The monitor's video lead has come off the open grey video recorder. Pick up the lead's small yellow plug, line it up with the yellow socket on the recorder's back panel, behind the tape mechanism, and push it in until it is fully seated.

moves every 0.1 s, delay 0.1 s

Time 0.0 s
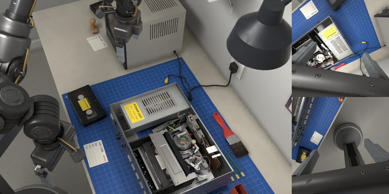C553 R449704345500600500463500407110e398613303 L489706453500600500537500593110e430625477

hold
R500502500 L500502500
R500507500e500507500 L500507500e500507500
R500514500e500514500 L500514500e500514500
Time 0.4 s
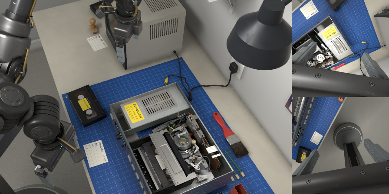C553 R449704345500600500463500407110e398613303 L489706453500600500537500593110e430625477

R500521500e500521500 L500521500e500521500
R500526500e501523500 L500526500e501524501
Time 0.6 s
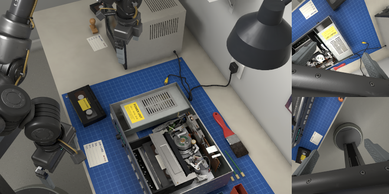C553 R449706345500600500463500407110e398616303 L489708453500600500537500593110e430627477

R500528500e502525500 L500528499e502526502
R500526500e501524499 L499526499e501525501
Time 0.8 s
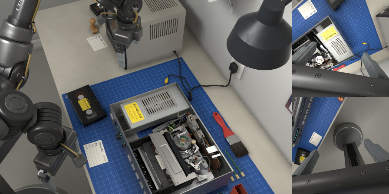C553 R449711345500600500463500407110e398620303 L489713453500600500537500593110e430632477

R500523500e500523499 L500523500e500523500
R499523499e500523499 L499522500e500523500
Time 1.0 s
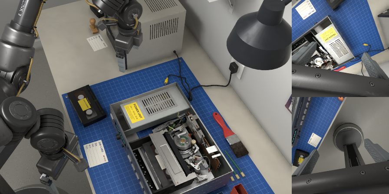C553 R449717345500600500463500407110e399625303 L489719453500600500537500593110e431637477

R499523499e500523500 L500522500e500523500
R500522500e500523500 L500522499e500523500
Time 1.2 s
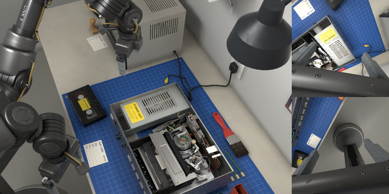C553 R449721345500600500463500407110e399630302 L489723453500600500537500593110e431641477

R500522500e499523500 L500522500e500522499
R500522500e499523500 L500523500e499523500
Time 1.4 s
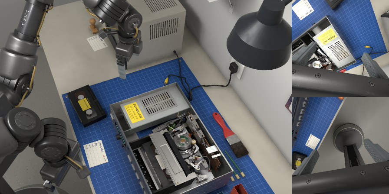C553 R449726345500600500463500407110e399634302 L489728453500600500537500593110e431646477

R499524500e500524500 L499524500e500524500
R500523500e500523500 L499523500e500524500
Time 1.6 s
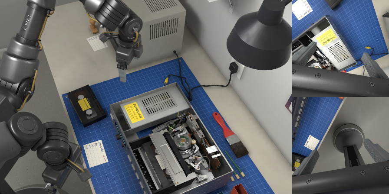C553 R449730345500600500463500407110e399638302 L489732453500600500537500593110e431650477

R500522500e499523500 L500521500e500522500
R500518500e497521500 L500518500e499520498
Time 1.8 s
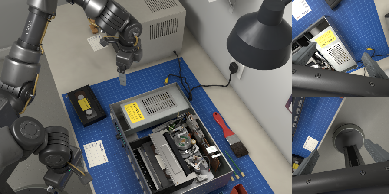C553 R449735345500600500463500407110e399643302 L489737453500600500537500593110e431655477

R500512500e496517500 L500512499e498516497
hold
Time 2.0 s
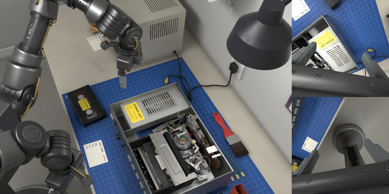C553 R449739345500600500463500407110e398647303 L489741453500600500537500593110e431659477

hold
R499500499
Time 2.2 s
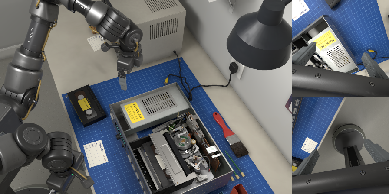C553 R449740345500600500463500407110e398650303 L489742452500600500537500593110e430661476

hold
R500501500
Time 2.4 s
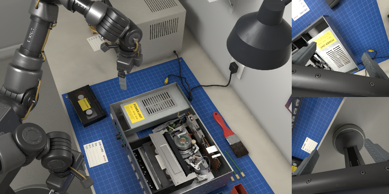C553 R449740345500600500463500407110e398649303 L489742452500600500537500593110e430661476

L500501500500500500460
L507503502500503500460
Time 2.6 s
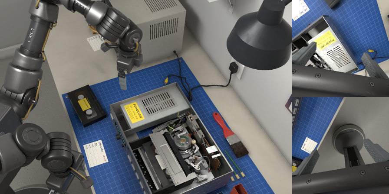C553 R449740345500600500463500407110e398649303 L489742452500600500537500593110e430661477

L517507504500508500460
L533512507500515500460e528509492
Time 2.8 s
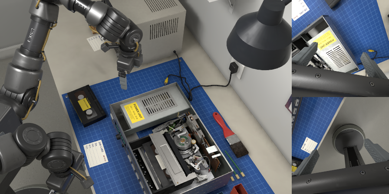C553 R449740345500600500463500407110e398650303 L489742453500600500538500592098e431661476

L545517509500521500460e538514488
L553520511500524500466
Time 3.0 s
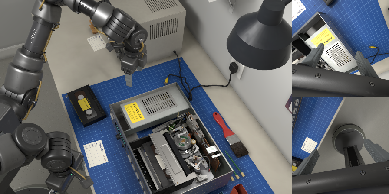C553 R449740345500600500463500407110e398649303 L495744454500600500546500589069e435662475

L556522512500525500500
L557521512501526499500
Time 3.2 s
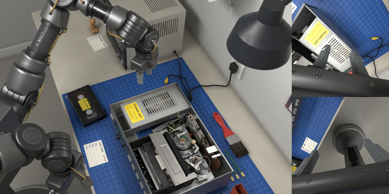C553 R449740345500600500463500407110e398650303 L505748456499600499560501580040e444665471

L556521511501526499500
L554522511500525499500
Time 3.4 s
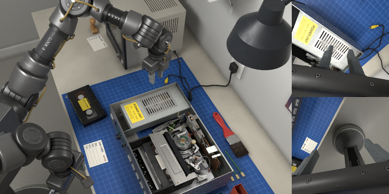C553 R449740345500600500463500407110e398650303 L516752458499600500572501569035e453668465

L549524510500523499500
L537528508500518499500
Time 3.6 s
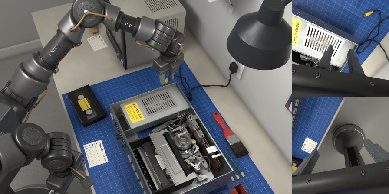C553 R449740345500600500463500407110e398649303 L526756460499600500583501556035e461672459

L523531505500511499500
L507530502
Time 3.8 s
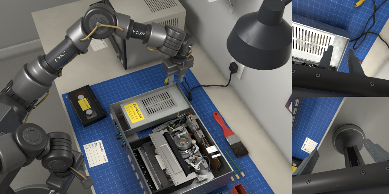C553 R449740345500600500463500407110e398650303 L534761462499600500590501544035e468678454

L497524499500501499500
L489515496
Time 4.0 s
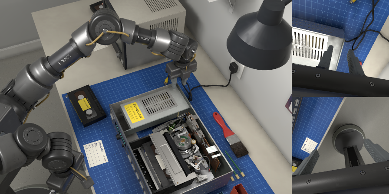C553 R449740345500600500463500407110e398650303 L536768463499600500591501541035e471682454

L482507496
L477502498
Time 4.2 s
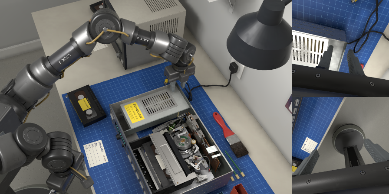C553 R449740345500600500463500407110e398650303 L535771462500600500592500540035e470683457

L473500499
L465499499
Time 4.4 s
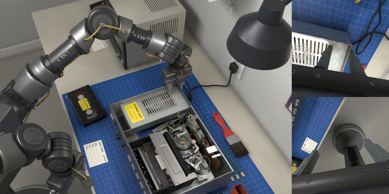C553 R450740345500600500463500407110e398650303 L533772462502600501592498540039e468681460

L459498498
L456497498
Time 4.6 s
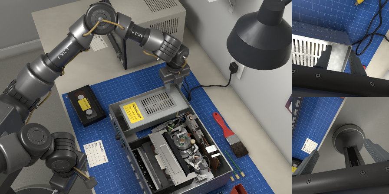C553 R451740345499600500462500407110e398650302 L530772463502600501591498541039e464679463

R495498498 L461497498
L469498497
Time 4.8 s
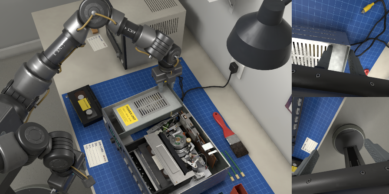C553 R449740345500600500463500407110e398650303 L520772463502600501591498541037e458677470

L472498498
L480496498
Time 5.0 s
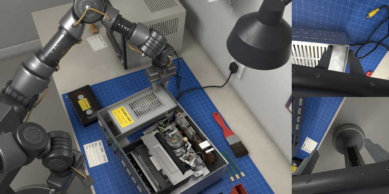C553 R450740345500600500463500407110e398650303 L517772463502600501591498541037e456677471

L486493498
L494486500500502501500
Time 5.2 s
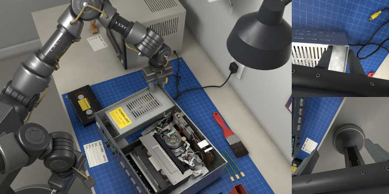C553 R450740345500600500463500407110e398650303 L514772463501600500591499541037e454676473

L497478504500505501494
L495478513500511501500
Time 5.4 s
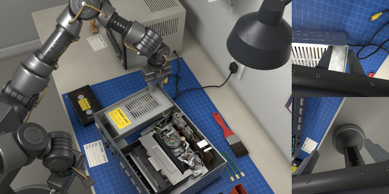C553 R450740345500600500463500407110e398650303 L513771464501600501591499540036e454675473

L491485525500517501500
L491497536501522501500
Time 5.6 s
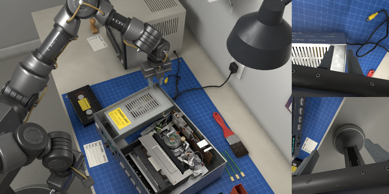C553 R449740345500600500463500407110e398650303 L513766465501600501594499535031e452673473

L493504541501524500500
L500510539501523500500
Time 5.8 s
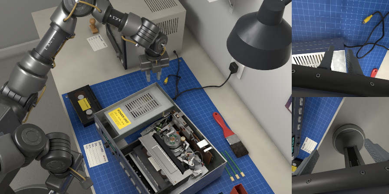C553 R449740344500600500463500407110e398650303 L511765472500600501598500521031e450672474

L508515534501520500500
L518521529501517500500
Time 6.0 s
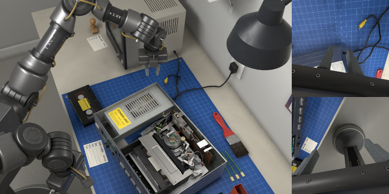C553 R449740345500600500463500407110e398650303 L510767480500600501600499505031e449673476

L526527526501514500500
L530530526501513500500
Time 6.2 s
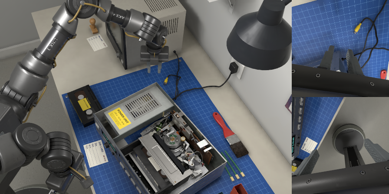C553 R449740345500600500463500407110e398650303 L513770485500600501600500493031e452676476

L530530525501512500500
L526526521501511500500
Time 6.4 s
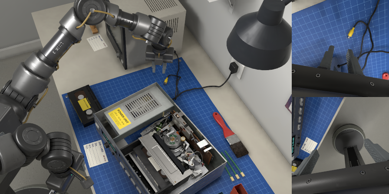C553 R449740345500600500463500407110e398650303 L519776490500600502599500485031e458682474

L521520516501508499500
L513511509500505499500
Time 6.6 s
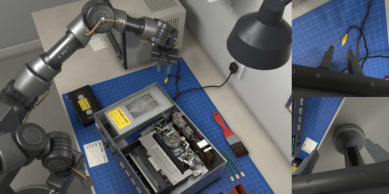C553 R449740345500600500463500407110e398650303 L524782495500600502597501477031e464688472

L506505504
hold
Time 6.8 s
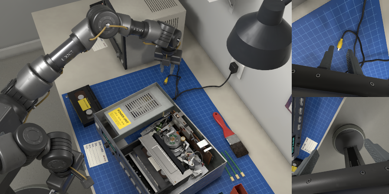C553 R449740345500600500463500407110e398650303 L527785497500600502596501473031e467692471

hold
hold
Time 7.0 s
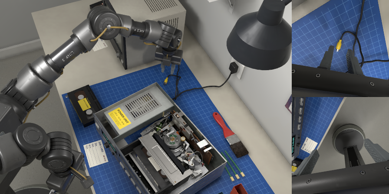C553 R449740345500600500463500407110e398650303 L528785498500600502596500472031e467693471

hold
L500507500501501500500
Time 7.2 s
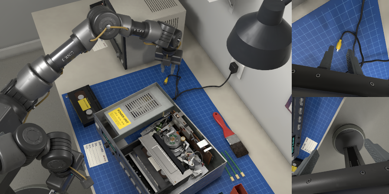C553 R449740345500600500463500407110e398650303 L528785497501600502596500473031e467692472

L499516500500502500500
L499525500500504500500
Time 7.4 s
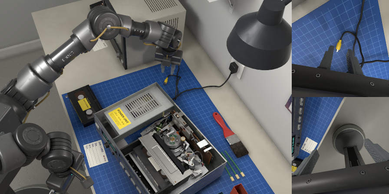C553 R449740345500600500463500407110e398650303 L528786498501600503596500472031e467693472

L499529500500504500500
L499527500
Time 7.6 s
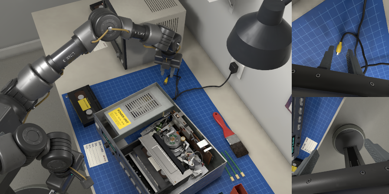C553 R449740345500600500463500407110e398650303 L527791498501600502595500469031e468695472

L499521500
L500514500500501499500
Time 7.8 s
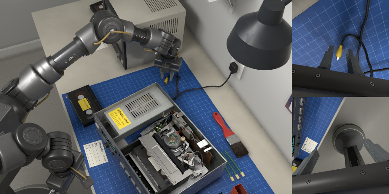C553 R449740345500600500463500407110e398650303 L527797498500600503595501468031e469698473

L500509500
hold
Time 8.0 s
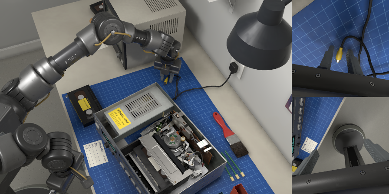C553 R449740345500600500463500407110e398650303 L527800498501600503595500467031e470701473

L500501499
hold
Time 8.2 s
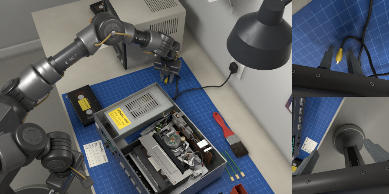C553 R449740345500600500463500407110e398650303 L527800498501600503594500467031e470701473

L500500500500500500469
hold
L500500500
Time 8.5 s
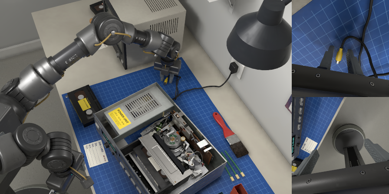C553 R449740345500600500463500407110e398650303 L527800498501600503594500467025e470701474

hold
hold
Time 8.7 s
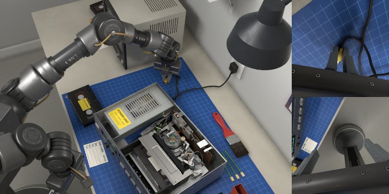C553 R449740345500600500463500407110e398650303 L527800498501600503594500467013e470701473

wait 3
L499491500
L499480499
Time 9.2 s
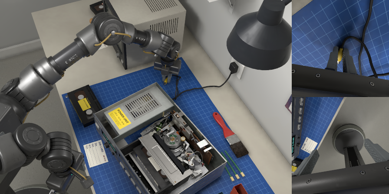C553 R449740345500600500463500407110e398650303 L527800498501600503594500467013e470701473

L500465496501502502500
L501455493502505504500
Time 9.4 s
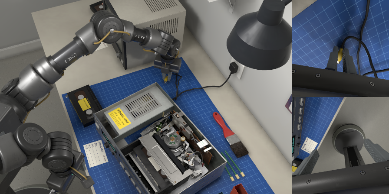C553 R449740345500600500463500407110e398650303 L527796498501600503594500467013e469699473

L505448488503509506500
L507446483504512507500
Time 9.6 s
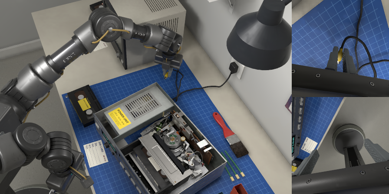C553 R449740345500600500463500407110e398650303 L528784495497600505592504462013e469691468

L510450476504515508500
L511457469503517507500
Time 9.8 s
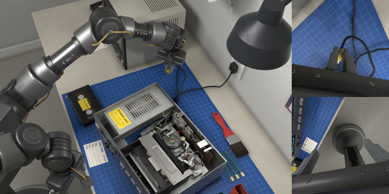C553 R449740345500600500463500407110e398650303 L529776493494600507589508455013e470689464

L513470459502518504500
L515479450501518501500e505487469
